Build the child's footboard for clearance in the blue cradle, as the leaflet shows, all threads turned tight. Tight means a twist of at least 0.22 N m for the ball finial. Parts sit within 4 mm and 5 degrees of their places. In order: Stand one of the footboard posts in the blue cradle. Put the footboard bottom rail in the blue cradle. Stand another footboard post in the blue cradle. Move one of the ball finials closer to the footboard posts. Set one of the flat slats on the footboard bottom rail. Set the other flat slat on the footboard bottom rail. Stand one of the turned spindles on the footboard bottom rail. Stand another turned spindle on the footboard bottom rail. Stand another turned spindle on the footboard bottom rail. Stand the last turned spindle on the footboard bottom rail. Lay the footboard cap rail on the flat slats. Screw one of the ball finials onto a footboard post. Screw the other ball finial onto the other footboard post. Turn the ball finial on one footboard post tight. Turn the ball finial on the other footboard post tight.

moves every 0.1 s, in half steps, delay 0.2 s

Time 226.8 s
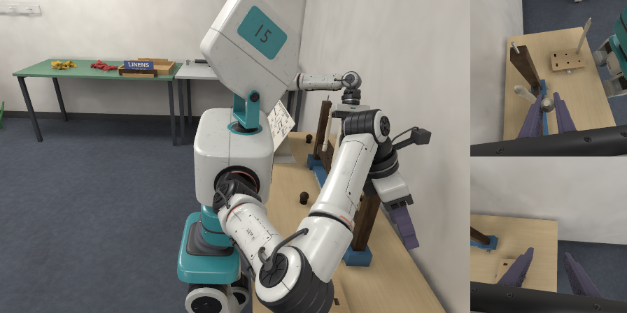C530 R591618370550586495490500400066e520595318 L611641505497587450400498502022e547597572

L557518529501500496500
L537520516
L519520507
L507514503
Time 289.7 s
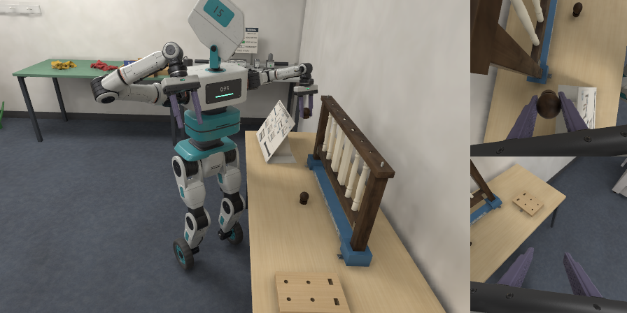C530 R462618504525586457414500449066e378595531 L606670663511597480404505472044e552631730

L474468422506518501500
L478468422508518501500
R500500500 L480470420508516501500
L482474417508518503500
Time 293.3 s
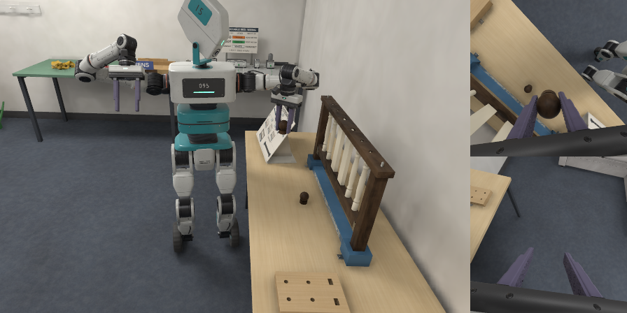C530 R394618535502586450400500495066e332595597 L557650564500600500420500560044e596607623

B563498467
B564498467
L499500498 B562498468
B558498469
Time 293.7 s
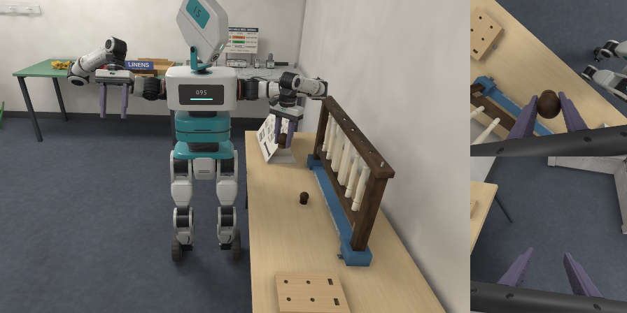C530 R386618515498586450400500504066e331595583 L551650528500600500426500567044e595607583

B553498472
B546499476
B537499481
B527500486
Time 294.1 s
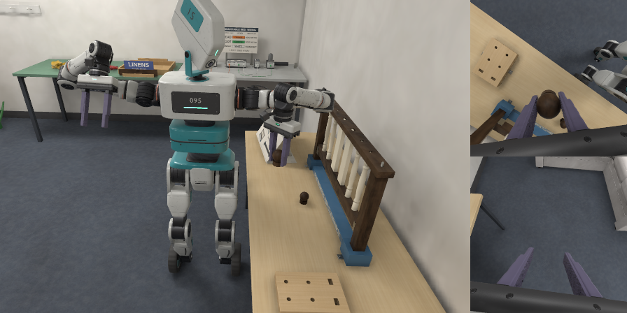C530 R376618496493587450401500514066e327595570 L541650493500600500433500574044e590607544

L502498504 B515500492
B505500498
R502498504 B500500506
B500500515
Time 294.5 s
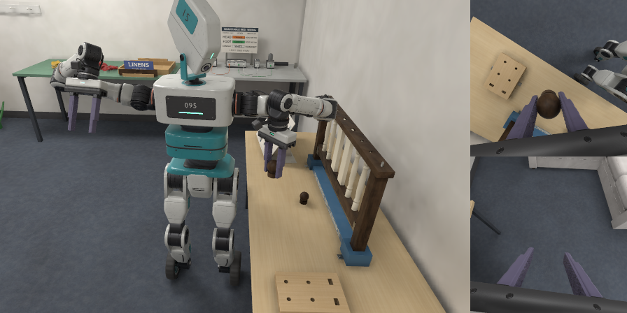C530 R370619487491587451402500519066e326595563 L535651477500600501436500577044e587607526

B502500525
R501502496 L501500499 B503500534
L501500501 B503500542
B504500550
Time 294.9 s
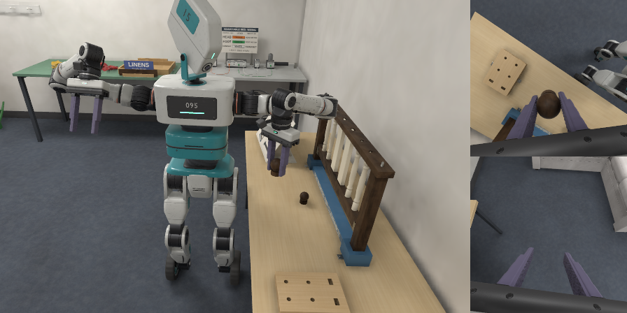C530 R374618484493586450401500514066e326595557 L540650480500600500433500574044e589607531

L501500502 B504500557
R502500499 B504501563
B505501569
R503498501 L501500502 B505500573
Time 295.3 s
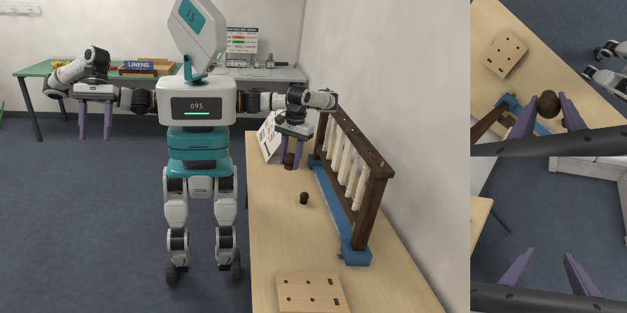C530 R390618470500587450400500499066e332595535 L554650492500600500423500563044e595607550

B505500576
B505500577
L501500502 B505500578
B505501578
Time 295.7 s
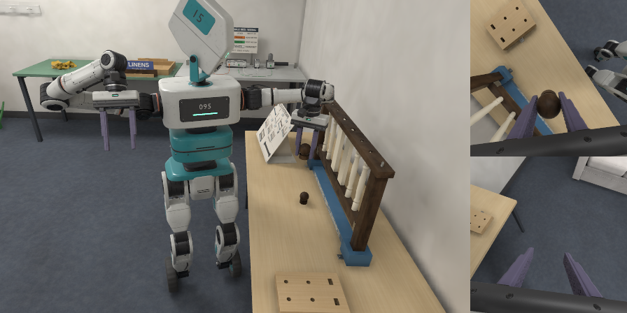C530 R417618455511587451403500477066e345595505 L572650513500600500410500544044e599608579

B505501577
B505500574
B504500570
B504500566
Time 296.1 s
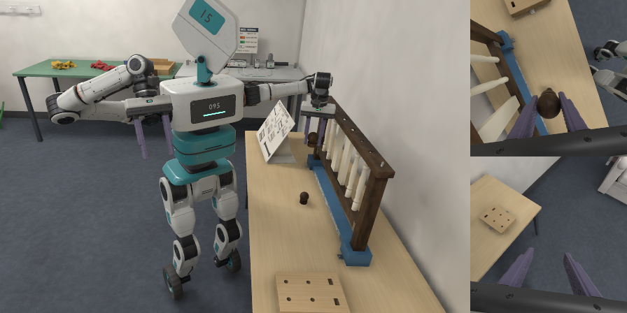C530 R449618446523587456411500454066e367595477 L585650540500600500402500522044e595608611

B504500560
B504500553
L500500498 B503500545
R498500500 B502500537
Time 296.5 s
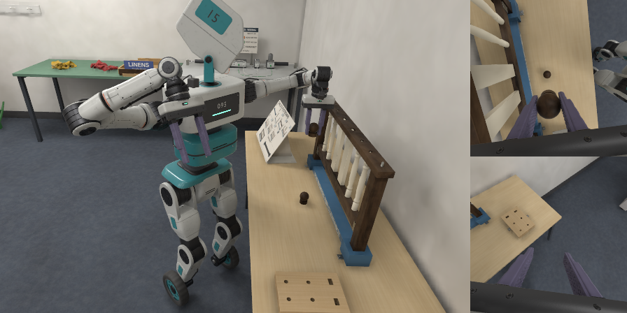C530 R477618445531587461423500437066e390595458 L591650565500600500400500501044e586608636

B502500529
R498500500 B501500520
L500500498 B501500510
R496500499 L498498498 B501500506
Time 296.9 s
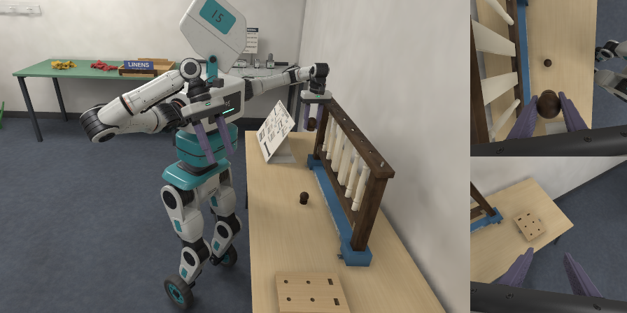C530 R493618446536587465431500428066e405595450 L592650579500600500401500489044e579608649

B503500511
B507501524
R504500501 B511501537
B515501548
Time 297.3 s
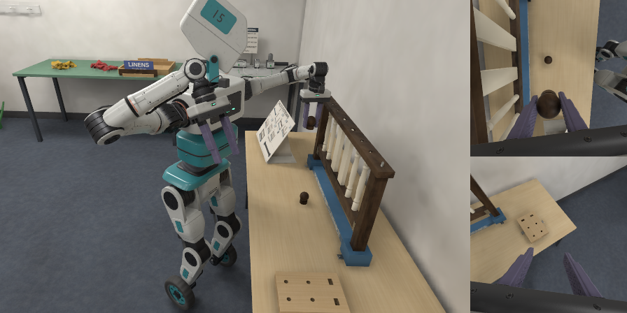C530 R497618447537586466433500426066e410595447 L591650583500600500401500486044e577607652

B518501557
R502500501 L499500502 B519501564
B520501569
B522501573
